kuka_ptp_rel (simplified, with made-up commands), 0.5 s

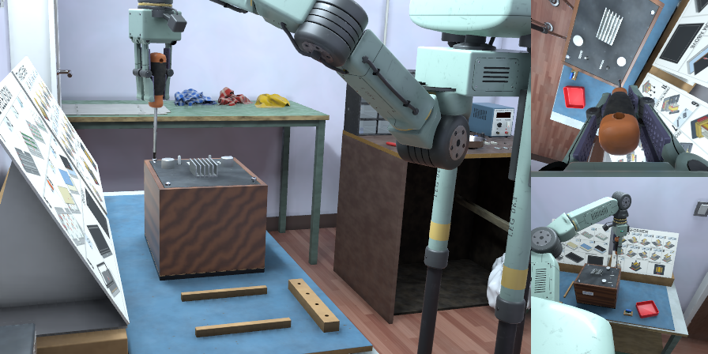R joints -31 124 83 70 59 106 -162, 760 -100 308, 1 -1 -100, 89 46 0, 29. Torso joints 611. Base. Camera 868 1120 441, -25 -94 -24, -97 25 4

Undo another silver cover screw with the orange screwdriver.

PTP_REL {A1 1.29, A2 -2.93, A3 -4.36, A4 -1.59, A5 3.91, A6 3.95, A7 36.27}
GRIP(0.3)
